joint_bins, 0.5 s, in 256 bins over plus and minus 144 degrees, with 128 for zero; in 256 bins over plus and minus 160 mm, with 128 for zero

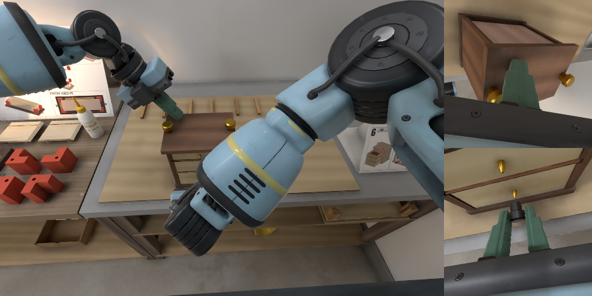R joints 128 -6 -127 114 49 -77 136, 440 32 51, 67 0 -74, 0 -100 0, 19. L joints 123 34 -97 85 -61 64 -136, 570 84 195, -1 -54 -84, -1 -84 54, 0. Torso joints 416. Base. Head -3 50. Camera 186 -4 518, 64 -3 -77, -5 -100 0

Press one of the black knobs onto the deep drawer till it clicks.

128 129 128 127 128 129 127 30 127 128 128 128 127 127 128 0 128 128 128 128 128 128
